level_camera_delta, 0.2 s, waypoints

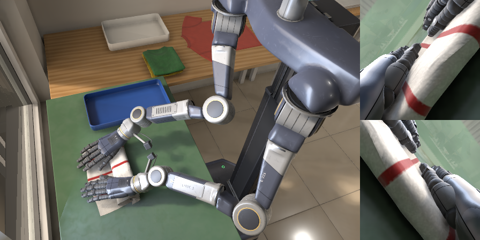R -247 988 579, -36 93 -11, -70 -35 -63, 29, tips 55 104 75, 27 143 97, 4 153 102, -17 145 98, -40 122 85. L -196 983 432, -34 93 -12, 94 33 -6, 30, tips 55 -103 76, 27 -143 97, 5 -153 102, -17 -145 97, -40 -123 85. Base. Camera 1791, 4 78 63, 100 -5 0

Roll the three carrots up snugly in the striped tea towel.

R471506491500501504501t501499501i500500500m500500500r500500500 L472510488497500503502t502501501i500500500m500500500r500500500l500500500 B500500500
